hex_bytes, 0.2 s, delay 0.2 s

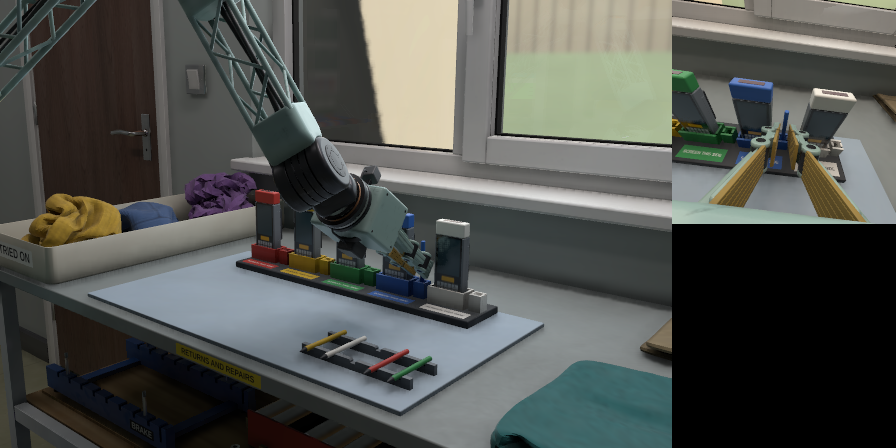R 144 351 1235, 53 57 62, 76 1 -65, 16. Base. Camera 439, 0 22 98, 100 0 0

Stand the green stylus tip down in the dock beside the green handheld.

800800800800800800EAE800800800
